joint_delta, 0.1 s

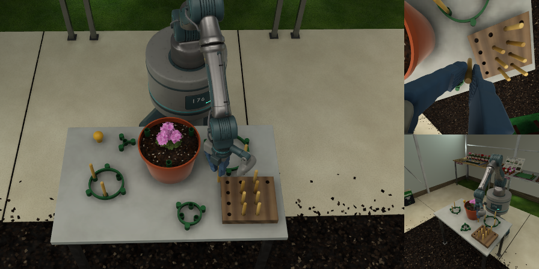R joints 13 35 97 1 48 47, 590 -126 180, 0 1 -100, 87 49 1, 10. Torso joints 28. Base. Camera 1368 -579 1657, -52 25 -82, 41 91 2

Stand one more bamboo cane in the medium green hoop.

R555505468494528449490 B500500500
